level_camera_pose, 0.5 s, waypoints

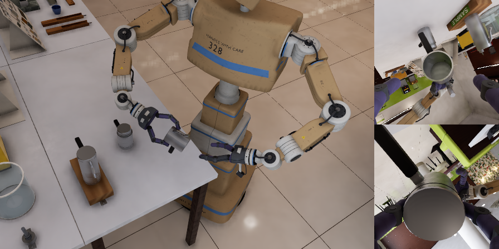R 14 992 839, 84 28 -46, 52 -66 54, 61, tips 0 -42 146, 0 36 146. L 155 991 768, -88 31 36, -46 -37 -81, 92, tips 0 55 146, 0 -54 147. Base. Camera 1965, 5 74 67, 100 -7 0
R503748460584528454552434554061t500500500i500500500 L539748442412531536454463419092t500500500i500500500 B500500500

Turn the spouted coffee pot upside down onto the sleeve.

R486748467563569465578442526045t500523496i500466490 L541747441421560515439428467093
